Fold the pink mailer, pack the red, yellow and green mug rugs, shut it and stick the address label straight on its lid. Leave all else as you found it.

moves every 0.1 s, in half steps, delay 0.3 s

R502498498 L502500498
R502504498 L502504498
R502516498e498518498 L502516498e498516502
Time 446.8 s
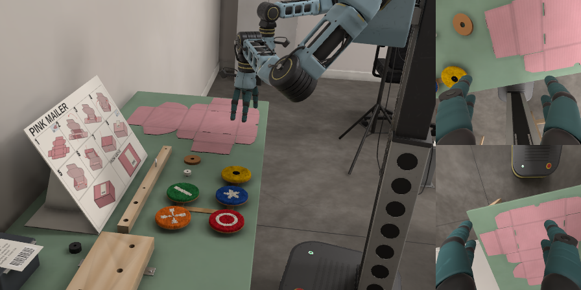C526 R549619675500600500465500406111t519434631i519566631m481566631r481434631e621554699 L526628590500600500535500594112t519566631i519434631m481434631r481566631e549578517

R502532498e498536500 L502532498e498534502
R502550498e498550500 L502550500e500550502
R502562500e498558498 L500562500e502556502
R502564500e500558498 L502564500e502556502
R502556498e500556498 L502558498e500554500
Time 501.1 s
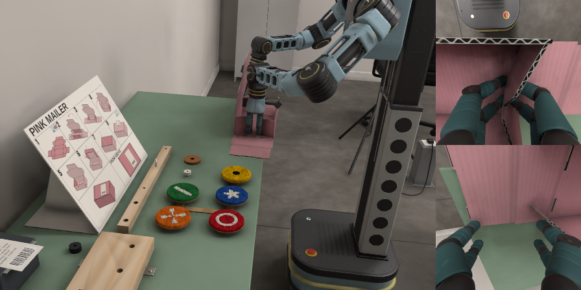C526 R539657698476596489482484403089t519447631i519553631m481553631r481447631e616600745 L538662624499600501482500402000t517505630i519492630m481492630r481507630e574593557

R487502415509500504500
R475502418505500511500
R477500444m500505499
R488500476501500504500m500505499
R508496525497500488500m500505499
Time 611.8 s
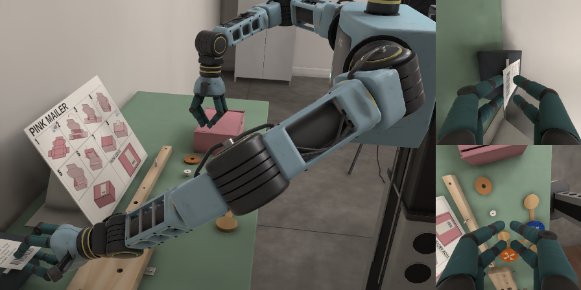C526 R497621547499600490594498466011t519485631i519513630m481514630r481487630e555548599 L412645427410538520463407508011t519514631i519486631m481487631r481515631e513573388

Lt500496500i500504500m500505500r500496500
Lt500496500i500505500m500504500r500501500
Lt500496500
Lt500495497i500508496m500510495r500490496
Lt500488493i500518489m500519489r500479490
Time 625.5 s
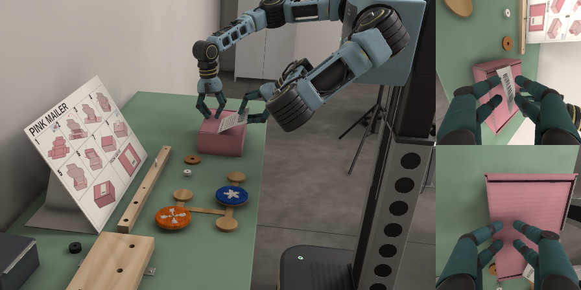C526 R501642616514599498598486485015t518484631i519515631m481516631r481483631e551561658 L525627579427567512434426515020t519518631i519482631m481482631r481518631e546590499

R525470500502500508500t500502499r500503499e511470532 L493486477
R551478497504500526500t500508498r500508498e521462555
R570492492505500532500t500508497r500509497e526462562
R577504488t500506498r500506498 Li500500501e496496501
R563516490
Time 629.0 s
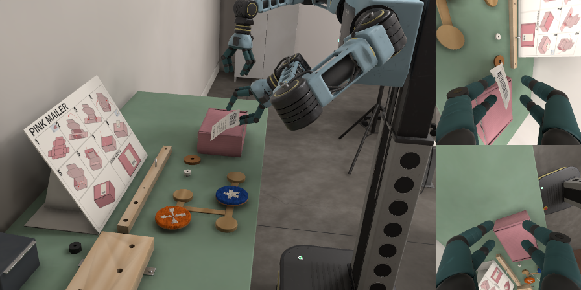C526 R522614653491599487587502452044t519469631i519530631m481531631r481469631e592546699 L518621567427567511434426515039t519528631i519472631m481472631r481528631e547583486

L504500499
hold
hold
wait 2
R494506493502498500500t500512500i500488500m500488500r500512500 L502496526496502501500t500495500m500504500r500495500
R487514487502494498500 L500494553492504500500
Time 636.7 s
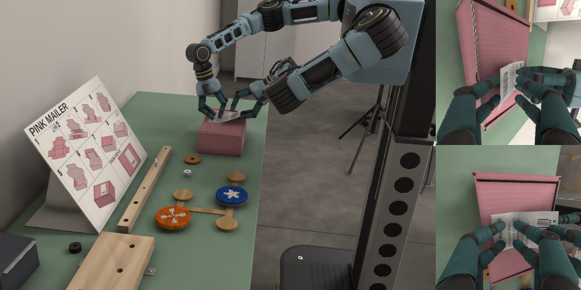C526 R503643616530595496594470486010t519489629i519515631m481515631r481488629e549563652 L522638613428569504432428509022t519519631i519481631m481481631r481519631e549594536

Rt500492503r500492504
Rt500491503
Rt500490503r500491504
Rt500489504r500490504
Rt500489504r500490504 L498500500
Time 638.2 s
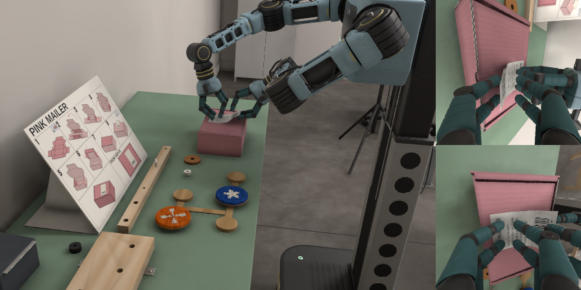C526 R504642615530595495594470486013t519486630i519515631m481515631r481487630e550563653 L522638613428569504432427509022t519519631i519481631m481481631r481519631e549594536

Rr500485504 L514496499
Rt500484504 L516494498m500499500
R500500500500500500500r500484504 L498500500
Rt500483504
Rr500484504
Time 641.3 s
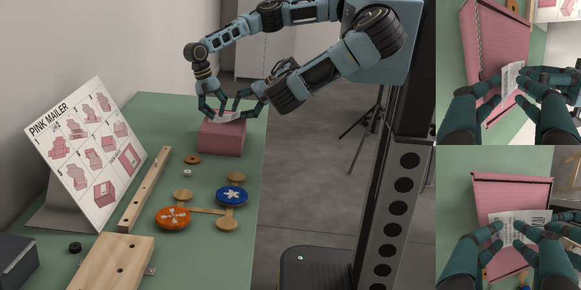C526 R504642615536593495592464487014t518485631i519515631m481515631r481484631e549564650 L523637613427569504432427509022t519519631i519481631m481481631r481519631e549594536

R506518499t500497501 L496506499497500476500
Rr500496501 L496504499496500472500
Rt500494502r500494502 L498504500498500472500
Rt500493503r500493503 L502502500497500470500
Rt500491503r500492503 L504502499498500472500
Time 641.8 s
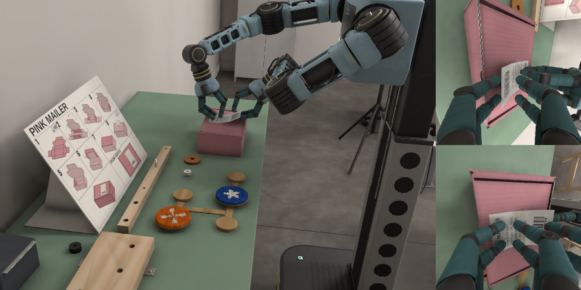C526 R504643615536593495592463487010t519489629i519515631m481515631r481489629e549565648 L523639613436577503424436510022t519519631i519481631m481481631r481519631e549594536

Rr500491504 L506500499496500472500
Rt500490504r500490504 L508500498496500474500
Rt500489504 L512500497497502478500
Rt500489504r500489504 L512500497498502482500
Rt500488504r500489504 L514498497499500486500
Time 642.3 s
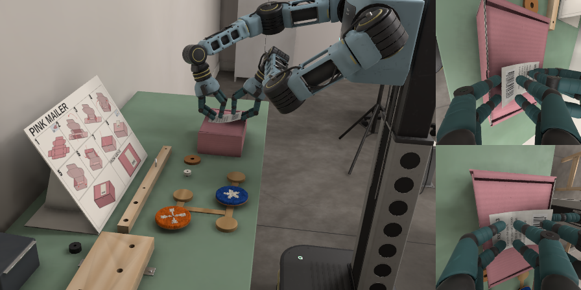C526 R504643615536593495592464487011t519488629i519515631m481515631r481488629e549565649 L524639613454589500412454511022t519519631i519481631m481481631r481519631e548593536

Rr500488504 L512496497498500490500
Rt500487504 L510496498499500494500
Rr500487505 L508496498
Rt500486504
Rr500486505
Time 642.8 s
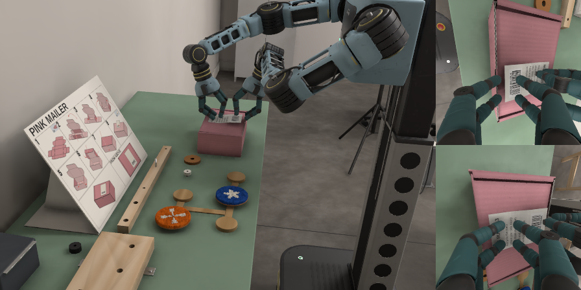C526 R504642615536593495592464487012t519487630i519515631m481515631r481487630e549565649 L527639612464593499407464512022t519519631i519481631m481481631r481519631e549593537

Rt500486504
Rt500485504r500486504
hold
Rr500485504
Rt500484504
R504518499r500484504 L502498498t500506500i500494500m500494500r500506500
R504510499500500500500 L519486492t500511500i500489500m500489500r500511500
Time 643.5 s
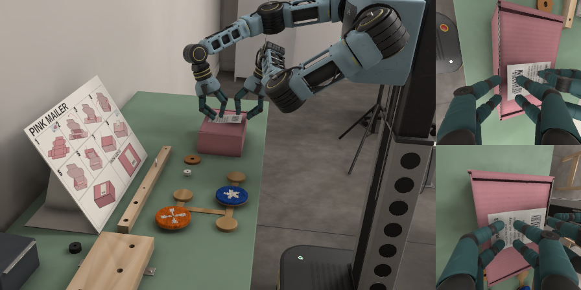C526 R504642615536593495592463487013t519486631i519515631m481515631r481486631e549565649 L528639612465593499407465513022t519519631i519481631m481481631r481519631e549593537

R504502499501500504500t500484504r500484504 L536472479
R506494499502500510500t500484503r500484504 L534464451
R506488501502500518500 L519464424
R510486500504500526500 L502466403
R518488498503500532500t500494501r500493501e517460564 L495464397i500499500
R526496496504500536500t500503498i500497499m500498499r500506498 L486462394
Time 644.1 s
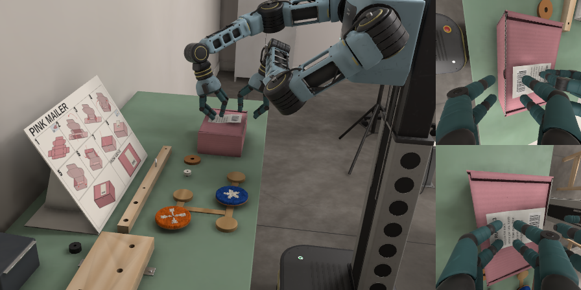C526 R505641615533594496593467486020t519479633i519515631m481515631r481480633e550562653 L533634607464593499407465512043t519530631i519471631m481471632r481530632e548595531

R530504495504500536500t500518495i500487495m500488495r500524492 L480458394e477468401
R528518496503500532500t500525491i500478490m500478490r500536486 L470456394e464440395
R519524496502500526500t500525490i500475486m500474486r500535482 L464454395e463418394
R512528497t500499502i500510504m500509504r500494502 L462454396e480424394
R507524496t500494503r500491503 L465456401e498440402
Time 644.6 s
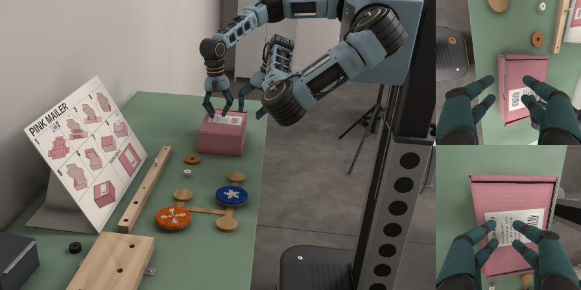C526 R507640615512599499598488486020t519476632i519513630m481513630r481479633e553556664 L530627588465594500407465512044t519530631i519470631m481470632r481530631e545593514

R506518499m500511504 L476470430
Rt500494503r500492503 L487484462
R502502502t500495503i500506502m500507502r500492503
R504490501t500494503i500506502m500507502r500491503
R512482499i500506502r500491503
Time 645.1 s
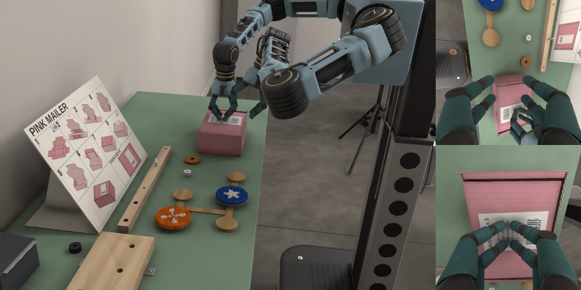C526 R510644614499600500599501486006t519488629i519511630m481511630r481490629e554556667 L523618567464593500407465513044t519530631i519470631m481470632r481530631e542579492

R524478497t500495502i500502500m500501500r500493502
R539482493t499500500i500500499m500499500r500500499
R548492493t500502499i500499499r500503499
R542508495
R532520497
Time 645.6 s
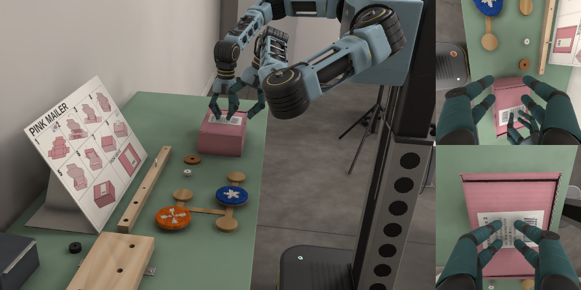C526 R511642614500600500599500486018t519482632i519517632m481517631r481481632e555555669 L522618566465594499407465512044t519530631i519470631m481470632r481530631e542579491

R518528498
R510528500e496508493
R504520499
hold
R504520499
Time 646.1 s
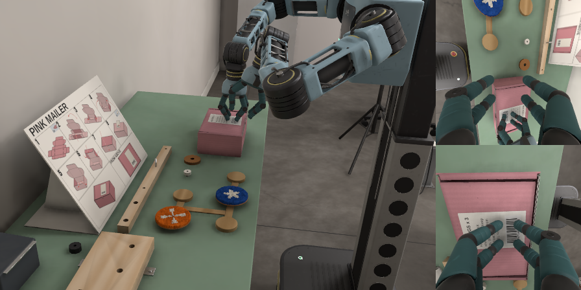C526 R518643613500600500599500486016t519484631i519516631m481516631r481484631e556555671 L522618566465594499407465512044t519530631i519470631m481470632r481530631e542579491

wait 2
Rm500499500
Ri500499500
R504520501500498500500
R506518501497498507500t499499502r500499502
R506518501496500511500
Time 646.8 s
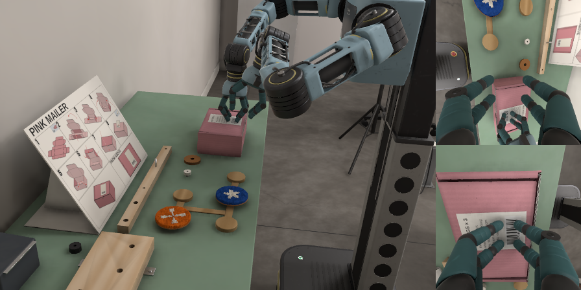C526 R518644613499600500599501486015t519485630i519516631m481516631r481485630e556554670 L523618566465594499407465513044t519530631i519470631m481470632r481530631e542579492

R506518501494500512500
R504518501494500510500i500500501
hold
Rr500500499
Ri500501502r500501499
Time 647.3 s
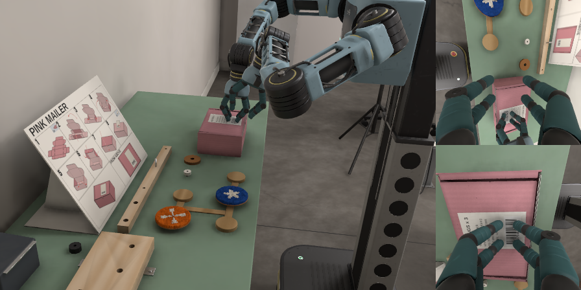C526 R519644613491600499599509486014t519484632i519515630m481515631r481484632e558554673 L523618566465594499407465512044t519530631i519470631m481470632r481530631e542579491

Rt499501500
Ri500502503m500501501
hold
Ri500503503m500502501
R500516500498498498500t499496499i500509503m500508501r500495500
R498498500501498496500t500484499i500522503m500520500r500485500
R498476500505500493500t500482499i500525502m500523500
R502446510502504491500t500488499i500528501m500523499
R507422523499506494500t500497500i500515500m500508500
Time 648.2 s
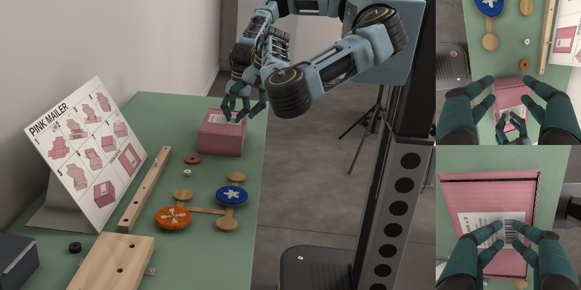C526 R519644613491600499599508486015t518482631i519514630m481515631r481483631e558554673 L523618566465594499407465512044t519530631i519470631m481470632r481530631e542579491

R512420553495514497500t500502500i500500499m500499500
R514430579492520500500i500493499m500494500e562466572
R514438597488524501500i500492499m500495500e580472582
R514442606488526501500e588478578
R516444605488528501500
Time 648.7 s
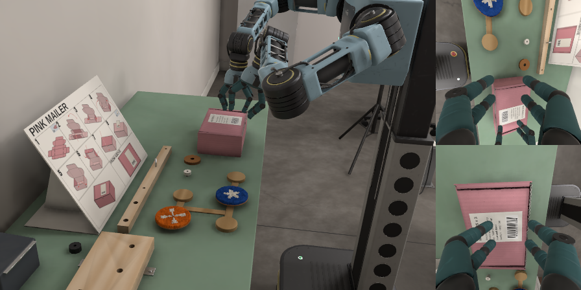C526 R520632619495600499598504481052t518469631i519537632m481535631r481470631e563548680 L522618566465594499407465512044t519530631i519470631m481470632r481530631e542579491

R516444605488528503500
R518444605488528503500
R517446601490526502500
R512462571494518499500
R507480537
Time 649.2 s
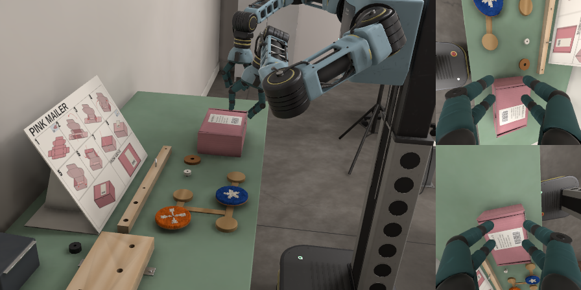C526 R523620640493599491592503462045t518469631i519531631m481531631r481470631e584545696 L522618566465594499407465513044t519530631i519470631m481470632r481530631e542579491

R503494512500504498500
R500498500500502500500
hold
hold
hold
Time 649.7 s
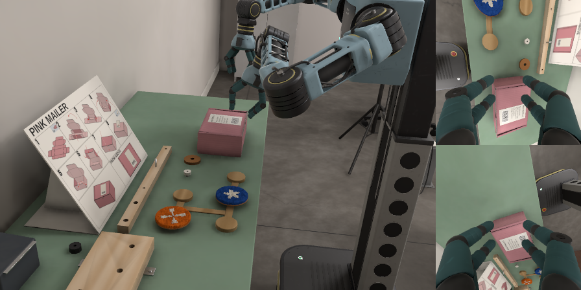C526 R524614652491599487588502453045t518469631i519531631m481531631r481470631e592545699 L522618566465594499407465513044t519530631i519470631m481470632r481530631e542579491

hold
hold
hold
hold
hold
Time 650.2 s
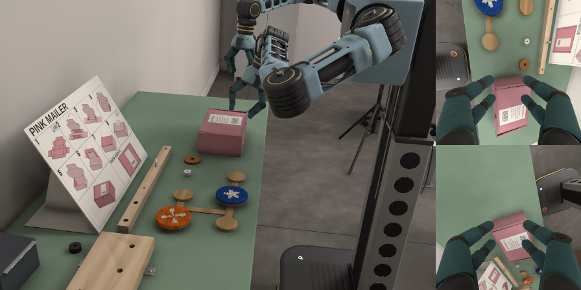C526 R524614652491599487588502452045t518469631i519531631m481531631r481470631e593545699 L522618566465594499407465513044t519530631i519470631m481470632r481530631e542579491

hold
hold
hold
hold
hold
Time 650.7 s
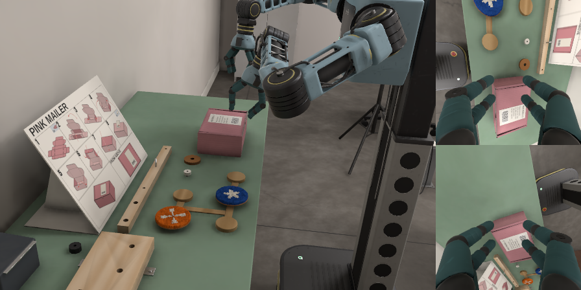C526 R524614652491599487588502452045t518469631i519531631m481531631r481470631e593545699 L522618566465594499407465513044t519530631i519470631m481470632r481530631e542579491

done
